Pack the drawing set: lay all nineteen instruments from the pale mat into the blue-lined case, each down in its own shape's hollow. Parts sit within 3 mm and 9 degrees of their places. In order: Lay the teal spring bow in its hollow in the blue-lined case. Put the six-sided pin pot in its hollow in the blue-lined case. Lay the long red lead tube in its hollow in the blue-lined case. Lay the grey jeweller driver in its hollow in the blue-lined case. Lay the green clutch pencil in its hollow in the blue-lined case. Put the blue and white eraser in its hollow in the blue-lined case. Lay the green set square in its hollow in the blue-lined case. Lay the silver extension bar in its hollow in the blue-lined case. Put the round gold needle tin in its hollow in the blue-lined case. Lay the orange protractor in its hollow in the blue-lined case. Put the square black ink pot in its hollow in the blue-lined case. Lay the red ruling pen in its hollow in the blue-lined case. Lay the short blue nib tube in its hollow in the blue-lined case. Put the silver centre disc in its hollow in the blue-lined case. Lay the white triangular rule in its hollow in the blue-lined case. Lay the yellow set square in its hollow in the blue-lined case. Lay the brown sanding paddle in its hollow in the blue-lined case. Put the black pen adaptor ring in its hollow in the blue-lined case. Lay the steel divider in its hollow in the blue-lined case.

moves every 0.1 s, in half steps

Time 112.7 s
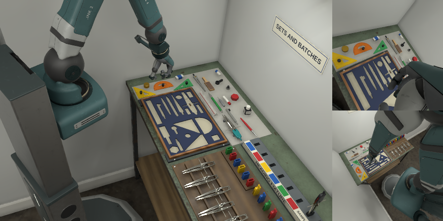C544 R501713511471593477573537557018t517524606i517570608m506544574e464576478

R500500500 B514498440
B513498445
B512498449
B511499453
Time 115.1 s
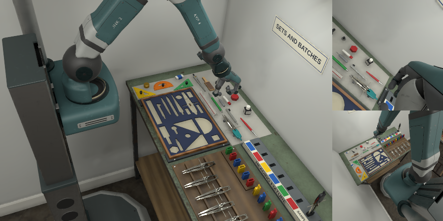C544 R564713490489599491593513534019t517523606i517571608m506544575e495585468

R568576501500498482500
R557588502501498486500
R542594502501498490500
R532598501501498490500
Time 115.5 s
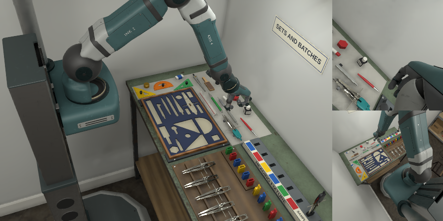C544 R577731490499600491593504536020t517523606i517571608m506544575e510601471

R524596499
R516588500500500496500
R508578501500500496500
R504566500
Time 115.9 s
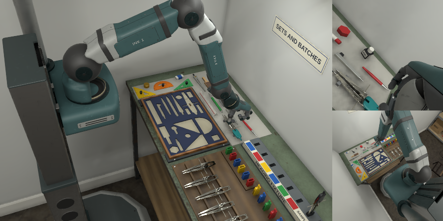C544 R581750490502600491593501536020t517523606i517571608m506544575e518617472

R502554500
R500542500
R500522500
R500506500
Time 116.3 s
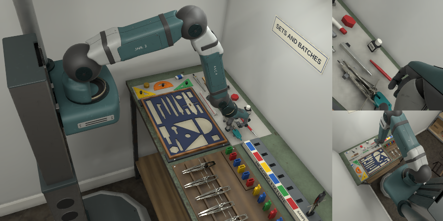C544 R582759490503600491593500536020t517523606i517571608m506544575e521625473

hold
hold
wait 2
R498500502500500500500
hold
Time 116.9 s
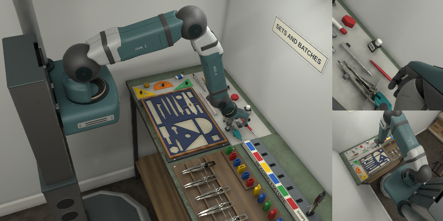C544 R582759491503600491593500536020t517523606i517571608m506544575e521625473

hold
hold
R500510500
R500522502500498498500
R500524502
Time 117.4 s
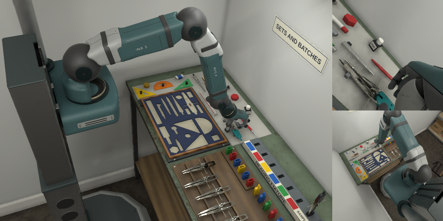C544 R582762491504600491593500537020t517523606i517571608m506544575e522627473

R500520500
R500516500
R500512500
hold
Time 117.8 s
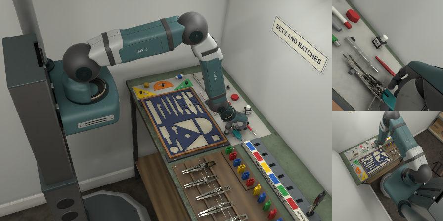C544 R582765491504599491593500537020t517523606i517571608m506544575e523631474

hold
Rt501505500i501495500
hold
Ri500495500
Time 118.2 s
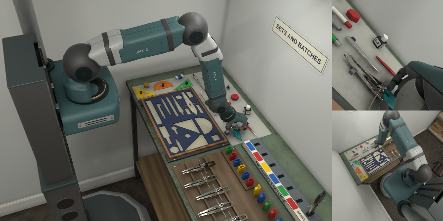C544 R582765491504599491593500537014t517527606i518567608m506544575e523631474

Ri500495500
Rt499500500i500497500
Rt499499499i500499499m500500499
Rt500501498i501497498m500500497
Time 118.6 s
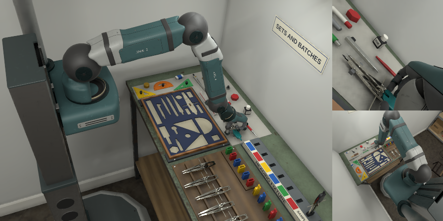C544 R582765491504599491593500537013t517526606i517565608m506544574e523631474

Rt501504498i501496497
R498498500i501496498m500500497
R498484500t501505499i501494499m500500497
R496470504t500505499m500500497
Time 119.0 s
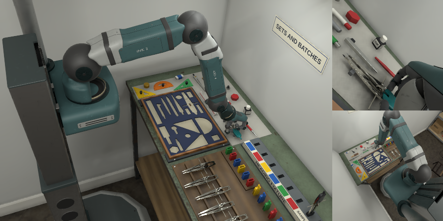C544 R581763491504599491593499537011t518528606i518565608m506544570e522630474

R483462514502500502500m500500497
R467462528506502503500i501494497m500500497
R450468543510502503500
R435480555512502503500m500500497
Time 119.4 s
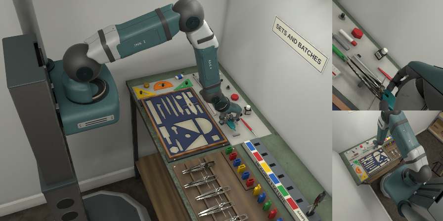C544 R573756498503600496593499536011t518528607i518564608m506544567e519621477

R426490562513502505500
R423498567515502504500m500500497
R419500569515500504500
R419502569515500506500
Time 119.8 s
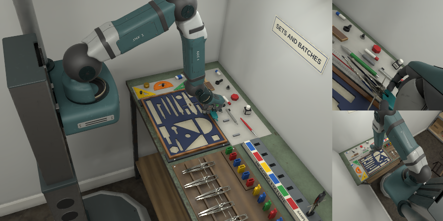C544 R556755512499600506594498535011t518528607i518564608m506544563e514618486

R425500566513498507500m500501499
R430500562513498507500
R439502555511498505500
R449506546509498505500
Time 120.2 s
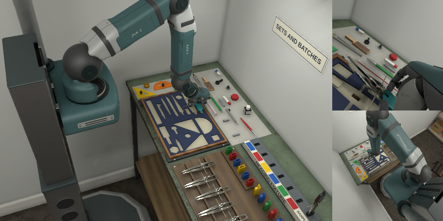C544 R541756524495599515593499536012t518528607i518564608m506545563e509617495

R463514532506498503500
R476522521
R489516511502500502500
hold
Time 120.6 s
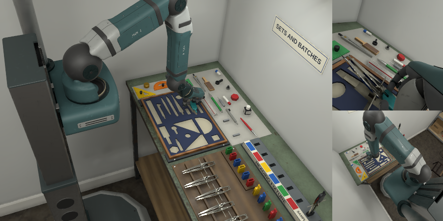C544 R537759528493598517593500537012t518528607i518564608m506545563e507620499

hold
R498500500
hold
R500502500500502502500
R500504500498502504500
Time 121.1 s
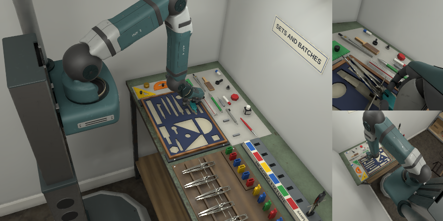C544 R537759528492598517593501536012t518528607i518564608m506545563e507620500

R500512500498502504500
R500518500
R500518500
R500512500t500504498i500495498
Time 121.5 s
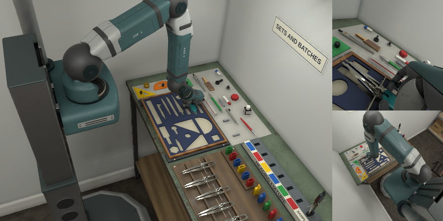C544 R537763528491598517594503535012t518528607i518564608m506545563e508623500

R500506500t500501499i500498499
Rt500499500i500501500
Rt499496501i500503500
Rt499494500i500505500
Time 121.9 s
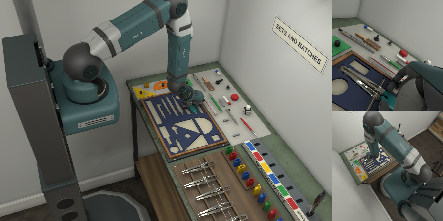C544 R537763528491598517593503535015t517526607i518566608m506545563e508624500

Rt500496500m500499504
Rt500499499m500498507
Rm500499509
hold
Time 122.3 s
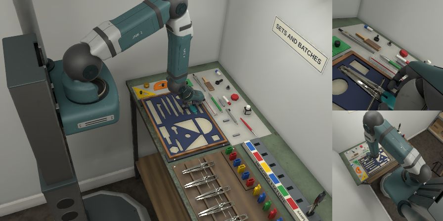C544 R537763528491598517593503535018t517523606i518570608m506543571e508624500

Ri499500499m500501504
Rm500500502
Rm500500502
hold
R500498500
R500484500
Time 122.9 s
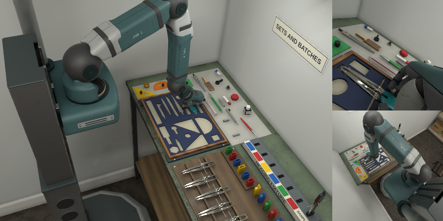C544 R537763528491598517593503535018t517523606i517570607m506543574e508624500

R504472502t499496500i499504500
R525476509
R550486517498504502500
R571494525498506504500
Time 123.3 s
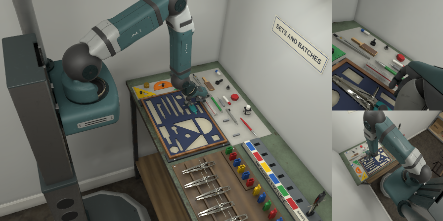C544 R542759530490598516594503534024t516520606i516574607m506543574e508620499

R584498529498506504500i500501500
R590500531498504504500
R594498532498504504500
R596498532498504504500
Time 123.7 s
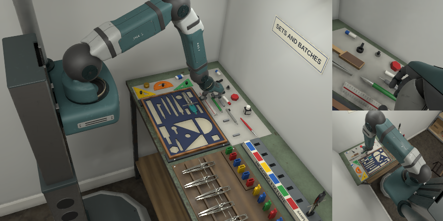C544 R561758537488598515595507530025t516519606i516575608m506543574e511625498

R594500530498504504500
R588500529498504504500
R579500526498504502500
R569500521500504502500
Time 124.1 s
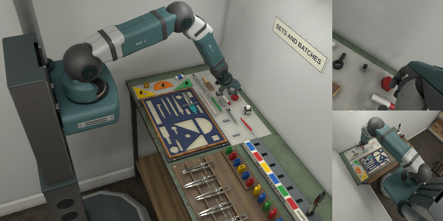C544 R580759544484598514595511527025t516519606i516575608m506543574e514636497

R556504518
R540514514500502500500
R523520508
R510514503
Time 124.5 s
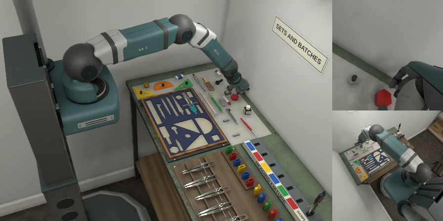C544 R588761548483598513596513526025t516519606i516575608m506543574e515646497

hold
hold
R500504498
R500510498
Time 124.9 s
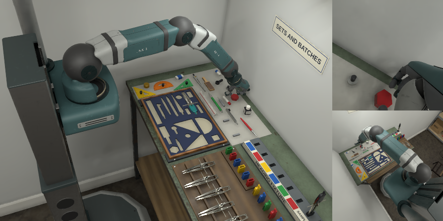C544 R589762548484598514596512526025t516519606i516575608m506543574e515647497

R500516498500502500500
R500516500
R500514500
R500512500500500500500
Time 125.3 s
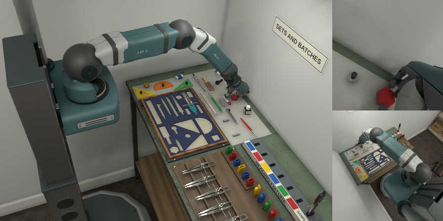C544 R589765547484598514596512525025t516519606i516575608m506543574e515650497

hold
hold
Rt501504500i501495500
hold
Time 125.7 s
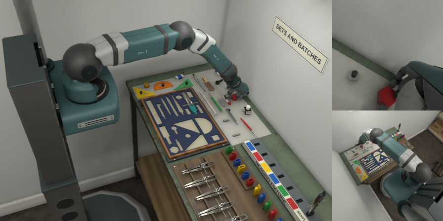C544 R589766547484598514596512525024t516520606i517574608m506543574e515651497

R500500500i500495500
Rt500502500i500495500
Rt500503500i500495500
Rt499499500i500499500
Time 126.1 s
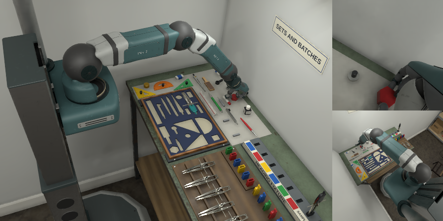C544 R589766547484598514596512525018t517523607i517568608m506543574e515651497

Rt500502499i501498499m500500498
Rt500503499i500497498m500500497
R500498500t501505499i501495498m500500497
R498486498m500500497
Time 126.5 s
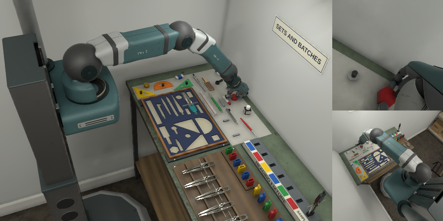C544 R589766547484598514596512525017t517524606i517568608m506543572e515651497

R495472494m500500497
R484464482498498498500t500504499m500500497
R473464469496496498500m500500497
R457472454494494499500
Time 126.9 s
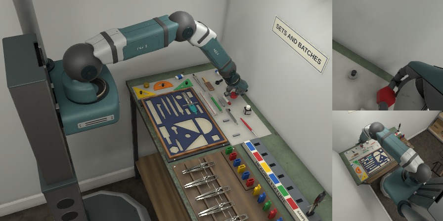C544 R586759544485598513596511527017t518524607i517568608m506544568e515640496

R446480443494492497500m500500497
R439488434494492497500
R432496429492492497500m500500497
R430500427492492499500
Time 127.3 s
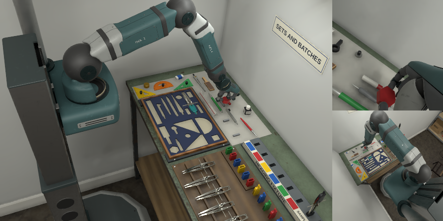C544 R573756530487599507594510532017t518524607i517568608m506544565e514626492

R432500425490492499500
R432500425492492497500m500501499
R432500425492492497500
R432500425492494499500
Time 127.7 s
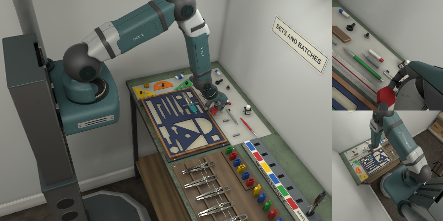C544 R558756513490599500593509537017t518524607i517568608m506544563e513618487

R432500425492494499500
R432500425492494497500
R432502425492496499500
R432500425490496499500
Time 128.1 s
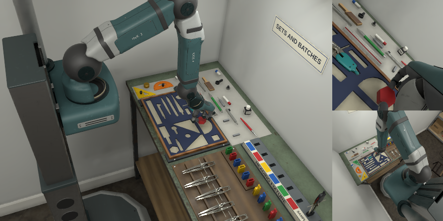C544 R543756496492600494591510539017t518524607i517568608m506545563e514614481

R432500425490496499500
R435500422492500499500
R439502422492502499500
R442502430492502499500
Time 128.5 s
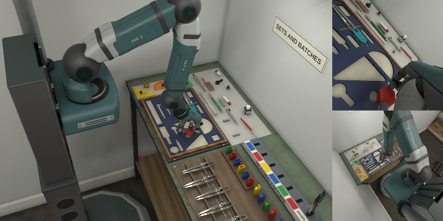C544 R529756480494599487591511539017t518524607i517568608m506545563e516613474

R443502438492502499500
R448504445494502499500
R457508454494504501500
R470514467
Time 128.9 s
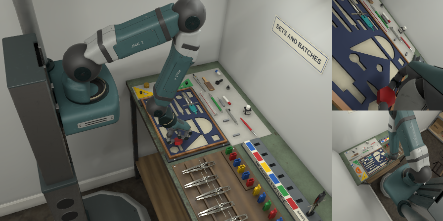C544 R518757468494598483592512537017t518524607i517568608m506545563e519616467

R480518478498502500500
R491514489
R497506494498500500500
R500500498
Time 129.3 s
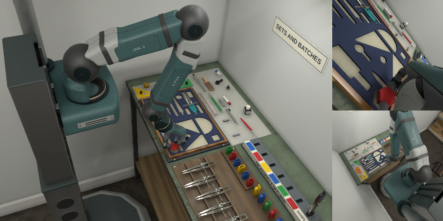C544 R516760465494598482592512536017t518524607i517568608m506545563e521621464

hold
hold
R500502500500498496500
R500502500499498492500
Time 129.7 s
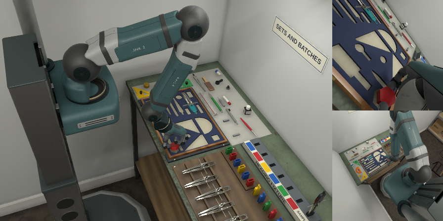C544 R516760465496598481592511537017t518524607i517568608m506545563e521621464

R500502500499498492500
R500504500499496492500
R500510500
R500514500
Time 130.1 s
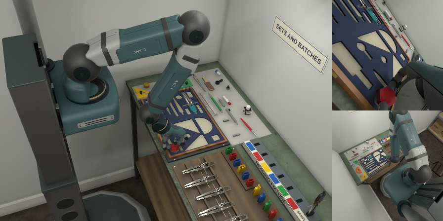C544 R516762465501598481592507539017t518524607i517568608m506545563e523625465

R500512498
R502510498t499503499i500496499
Rt500501500i500499500
Rt500499500i500501500
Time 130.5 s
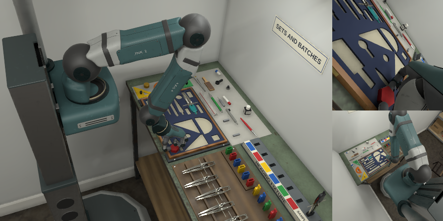C544 R516763465501598481592507539017t517524607i517569608m506545563e523627465

Rt500496501i500503500
Rt500495501i500504500
Rt500496500
Rt500499499m500499504
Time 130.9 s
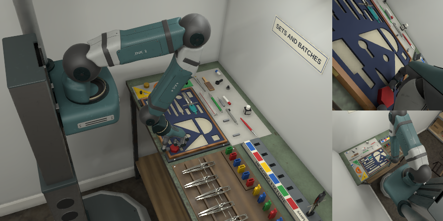C544 R516763465501598481592507539024t517519607i517573608m506544563e523627465

R500500500500500500500m500500506
Rm500500507
Rt499501500m500500506
Ri499500499m500499505
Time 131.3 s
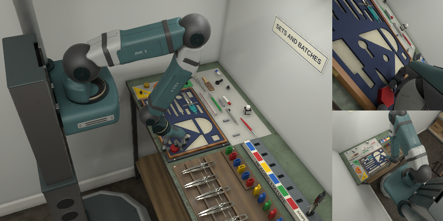C544 R516763465501598481592507539023t517520607i517573608m506544571e523627465

hold
Rm500500502
R500498500
R500484500
R504470504t501505500i501495500
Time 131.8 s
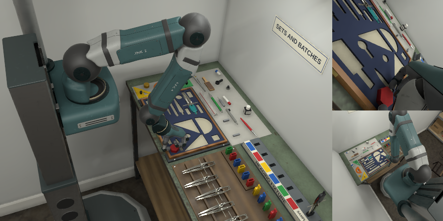C544 R516762465501598481592507539023t516521607i517573607m506543574e523626465

R518474520502496502500
R536486538502494504500
R552496553504492504500t500502500i500495501
R559498564506492503500t500502500
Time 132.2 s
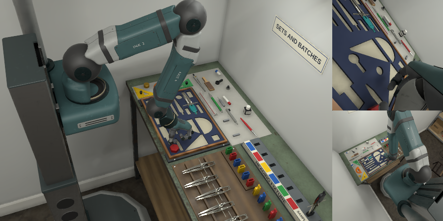C544 R523758472500598483590508542015t517525607i517567608m506543574e519618470

R560500574507494505500t500502500i500497500
R559500578507494507500t500503500
R559500580507496507500t500499499i500498499
R563498580507498505500t500501499i500496499m500500499
